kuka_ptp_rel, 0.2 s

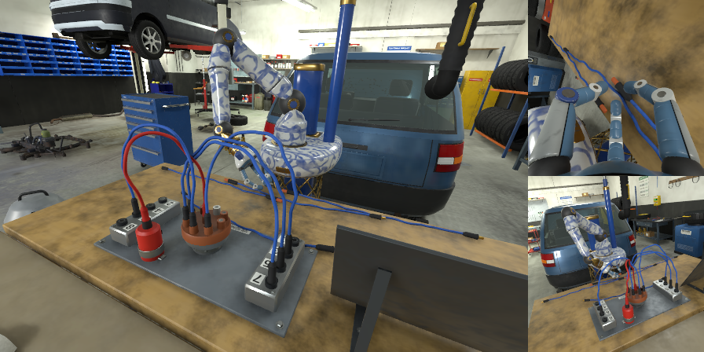R joints 65 46 29 136 38 36 19, 330 5 70, 12 75 -65, -4 -65 -76, 28, tips 0 -22 147, 19 11 147, -19 11 147. Torso joints 584. Base. Camera 1044 318 432, -84 -37 -39, -42 91 3

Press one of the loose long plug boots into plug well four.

PTP_REL {A1 0.00, A2 3.65, A3 -1.93, A4 -1.26, A5 -0.62, A6 -0.12, A7 -0.53}
GRIP(27.3)
